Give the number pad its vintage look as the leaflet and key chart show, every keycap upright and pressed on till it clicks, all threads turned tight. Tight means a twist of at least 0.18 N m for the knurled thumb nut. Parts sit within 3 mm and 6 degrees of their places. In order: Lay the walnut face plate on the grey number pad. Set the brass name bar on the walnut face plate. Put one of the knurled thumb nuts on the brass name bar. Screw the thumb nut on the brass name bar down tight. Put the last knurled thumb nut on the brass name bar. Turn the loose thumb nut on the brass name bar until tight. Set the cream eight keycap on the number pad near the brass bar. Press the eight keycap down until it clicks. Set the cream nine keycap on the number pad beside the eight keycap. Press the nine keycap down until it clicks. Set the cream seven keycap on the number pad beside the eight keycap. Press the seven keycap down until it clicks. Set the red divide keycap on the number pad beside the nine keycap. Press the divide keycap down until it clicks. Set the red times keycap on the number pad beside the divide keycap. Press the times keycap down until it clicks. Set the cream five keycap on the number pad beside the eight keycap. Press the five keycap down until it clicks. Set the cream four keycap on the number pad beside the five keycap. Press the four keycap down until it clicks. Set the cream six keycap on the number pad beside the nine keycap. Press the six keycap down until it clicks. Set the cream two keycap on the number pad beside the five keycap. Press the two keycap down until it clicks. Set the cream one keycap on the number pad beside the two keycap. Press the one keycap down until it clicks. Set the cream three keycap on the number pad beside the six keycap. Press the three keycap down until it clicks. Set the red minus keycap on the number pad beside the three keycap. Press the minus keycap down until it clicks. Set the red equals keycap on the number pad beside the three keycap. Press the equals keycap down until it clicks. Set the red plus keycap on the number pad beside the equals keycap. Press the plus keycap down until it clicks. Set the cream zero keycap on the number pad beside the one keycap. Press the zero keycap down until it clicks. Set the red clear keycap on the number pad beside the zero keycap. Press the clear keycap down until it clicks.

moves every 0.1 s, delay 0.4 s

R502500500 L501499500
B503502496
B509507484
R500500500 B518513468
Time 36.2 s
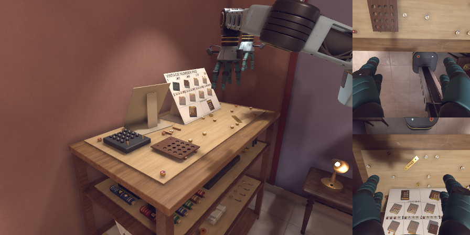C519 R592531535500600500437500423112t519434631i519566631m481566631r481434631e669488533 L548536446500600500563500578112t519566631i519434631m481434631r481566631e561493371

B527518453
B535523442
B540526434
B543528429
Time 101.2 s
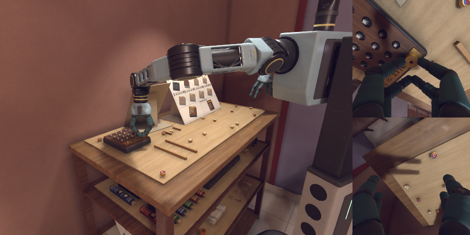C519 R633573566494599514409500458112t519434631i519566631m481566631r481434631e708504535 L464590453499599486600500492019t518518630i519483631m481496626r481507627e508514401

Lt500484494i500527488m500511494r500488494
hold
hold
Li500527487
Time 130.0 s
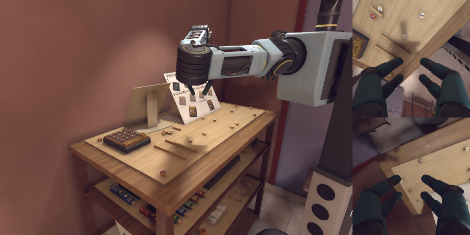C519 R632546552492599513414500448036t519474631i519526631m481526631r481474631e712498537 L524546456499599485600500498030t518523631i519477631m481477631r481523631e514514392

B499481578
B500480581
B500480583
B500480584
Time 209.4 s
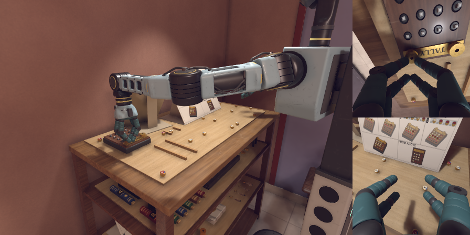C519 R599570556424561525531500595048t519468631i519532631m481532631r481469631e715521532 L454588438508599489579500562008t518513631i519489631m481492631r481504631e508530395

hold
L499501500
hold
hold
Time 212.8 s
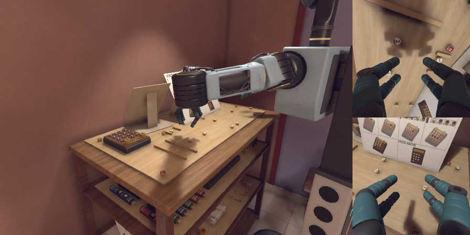C519 R599570556424561525531500595048t519468631i519532631m481532631r481469631e715521532 L517584474496598517406490532041t519528631i519471631m481472631r481529631e510530388

L511512505503489497500
hold
hold
hold
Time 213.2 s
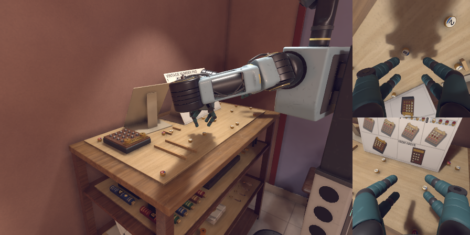C519 R599570556424561525531500595048t519468631i519532631m481532631r481469631e715521532 L533589483494597523402499480041t519528631i519471631m481472631r481529631e509536398

hold
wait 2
L499500498
hold
hold
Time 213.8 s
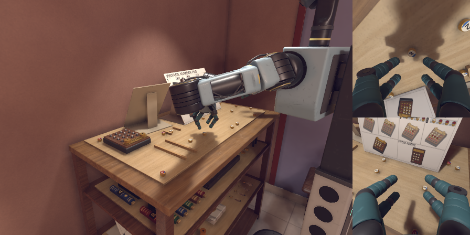C519 R599570556424561525531500595048t519468631i519532631m481532631r481469631e715521532 L534591484494597525404501474041t519528631i519471631m481472631r481529631e509538399

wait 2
L500504500500497500500
L500508501500494501500
L499513501499492501500
L499516501499492501500
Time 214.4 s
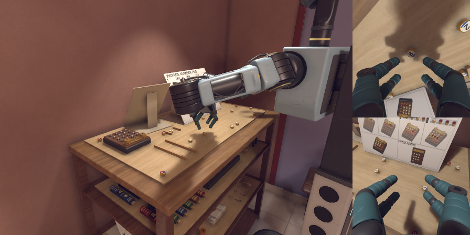C519 R599570556424561525531500595048t519468631i519532631m481532631r481469631e715521532 L534591484494597525404501474041t519528631i519471631m481472631r481529631e509538399

L499517501
L500516500
L501511499
hold
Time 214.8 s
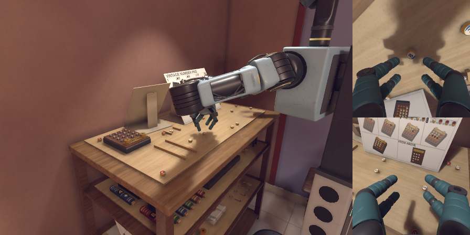C519 R599570556424561525531500595048t519468631i519532631m481532631r481469631e715521532 L534594484492597524405500468041t519528631i519471631m481472631r481529631e509539400

hold
hold
hold
Lt500495500i500504500m500505500r500495500
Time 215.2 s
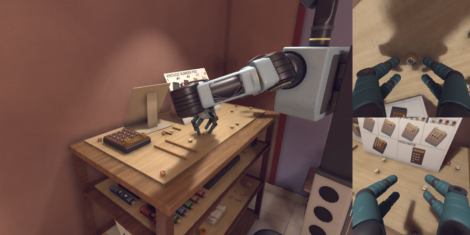C519 R599570556424561525531500595048t519468631i519532631m481532631r481469631e715521532 L533599485491597523406500465041t519528631i519471631m481472631r481529631e510541401

L500499499501499499500
Li500504500r500495500
L500500499t500495500i500504500m500505500r500495500
L500500499500500500500t500495500i500504500m500505500r500495500
Li500504500r500495500
Lt500495500i500504500m500505500r500495500
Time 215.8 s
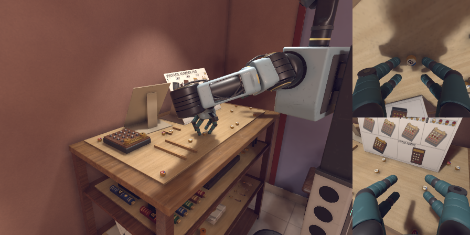C519 R599570556424561525531500595048t519468631i519532631m481532631r481469631e715521532 L534599485491597523407500464035t519525631i519474631m481474631r481526631e510541401

Lt500495500i500504500m500505500r500495500
Li500504500r500495500
Lt500495500i500504500m500505500r500495500
Lt500495500i500504500m500505500r500495500
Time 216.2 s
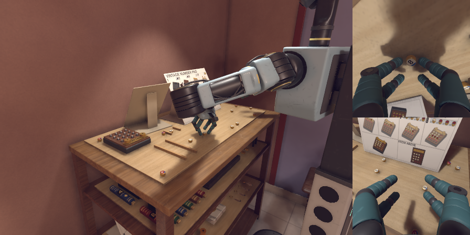C519 R599570556424561525531500595048t519468631i519532631m481532631r481469631e715521532 L533599484491597523407501464027t519520631i519477631m481479631r481521631e510541401

Lt500501500i500499500r500495500
Lt500501500m500505500r500495500
Lm500505500r500495500
Lr500495500
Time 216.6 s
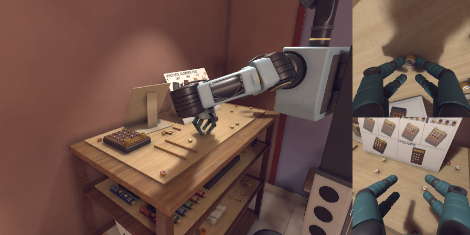C519 R599570556424561525531500595048t519468631i519532631m481532631r481469631e715521532 L533599485491597523407500464017t519515631i519482631m481484631r481515631e510541401

Lm500505500r500495500
Lm500505500r500496500
Lt500496499i500505499m500504498r500496498
Lt500495500i500504500m500503500r500498500
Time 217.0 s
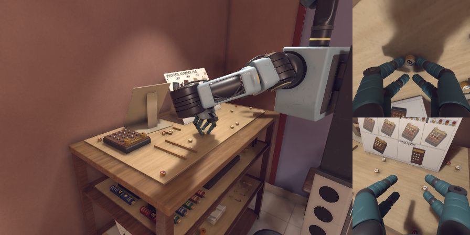C519 R599570556424561525531500595048t519468631i519532631m481532631r481469631e715521532 L533599485491597523407500464018t519515631i519481631m481490631r481510631e510541401

Lt500497500i500502500
Lt500496498i500507498m500508497r500492497
Lt500492496i500515494m500515492r500484492
L500499499t500488494i500521491m500520488r500479488
L501496499i500520492
L499489499
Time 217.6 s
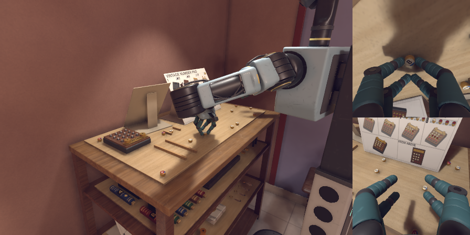C519 R599570556424561525531500595048t519468631i519532631m481532631r481469631e715521532 L533599484491597523407500464016t519513632i519481631m481493632r481507632e510541401

L496480498
L483472495500502500500
L465465489500504500500
L446466484500506500500
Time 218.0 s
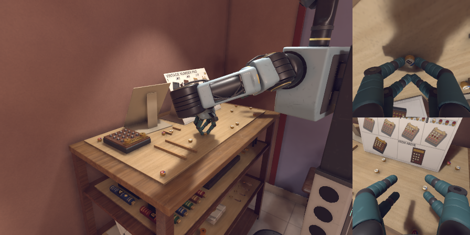C519 R599570556424561525531500595048t519468631i519532631m481532631r481469631e715521532 L533599484491597523407500464013t519512630i519482631m481495631r481505631e510541401

L431473480500507500500
L423482478500508500500
L419489477500508500500
L418493477500508501500
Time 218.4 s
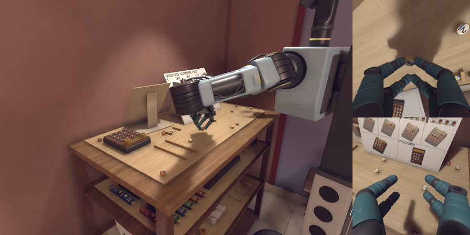C519 R599570556424561525531500595048t519468631i519532631m481532631r481469631e715521532 L529591483492597523406500466013t519512630i519482631m481495631r481505631e509537398

L417495476500508501500
L417497476500508501500
L417498476500508501500
L420500477500507501500
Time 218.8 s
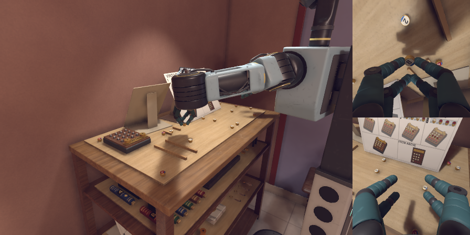C519 R599570556424561525531500595048t519468631i519532631m481532631r481469631e715521532 L505584477495597524404501474013t519512630i519482631m481495631r481505631e510530387

L424503478500507501500e494504523
L437507481500505501500
L454511486500504502500
L472511491
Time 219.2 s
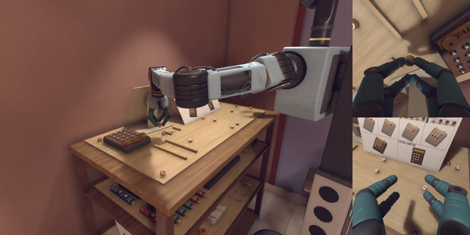C519 R599570556424561525531500595048t519468631i519532631m481532631r481469631e715521532 L478583470497597524401501483013t519512630i519482631m481495631r481505631e511529386

L487508496
hold
L500501500
hold
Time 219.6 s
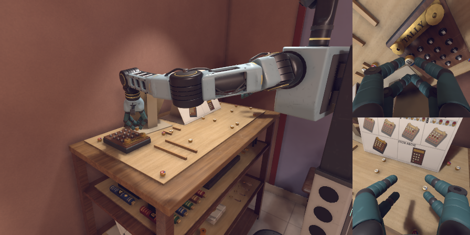C519 R599570556424561525531500595048t519468631i519532631m481532631r481469631e715521532 L455585464499597525401502490013t519512630i519482631m481495631r481505631e509530394

hold
hold
hold
hold
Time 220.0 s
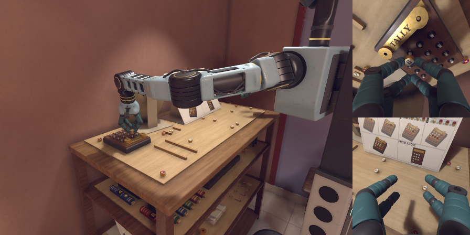C519 R599570556424561525531500595048t519468631i519532631m481532631r481469631e715521532 L452587463498597525400500490013t519512630i519482631m481495631r481505631e508531396

L502499500
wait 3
L502501500500505500500
L502503500500509499500
L502506500i500520492
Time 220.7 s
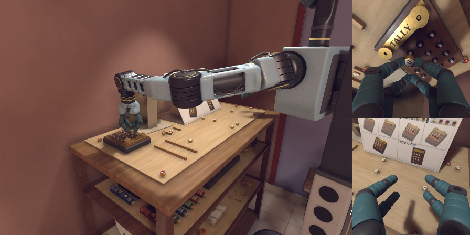C519 R599570556424561525531500595048t519468631i519532631m481532631r481469631e715521532 L452587463498597525400500490013t519512630i519482631m481495631r481505631e508531396

L501508500
L501509499500502500500
L501509499
L501506499
